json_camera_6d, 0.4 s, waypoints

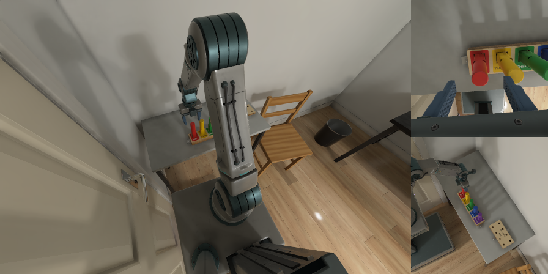R -75 -92 784, 0 58 82, 92 -33 23, 70. Base. Head -19 55. Camera 774, 0 -57 -82
{"arm": {"position": [-0.075, -0.092, 0.784], "rotation": [-0.396, -0.749, 0.531, 0.918, -0.326, 0.225], "gripper": 0.070}, "base": [0.000, 0.000, 0.000], "head": [-0.330, 0.966]}

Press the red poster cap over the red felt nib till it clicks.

{"arm": {"position": [-0.063, -0.095, 0.730], "rotation": [-0.396, -0.749, 0.531, 0.918, -0.325, 0.225], "gripper": 0.070}, "base": [0.000, 0.000, 0.000], "head": [-0.330, 0.966]}
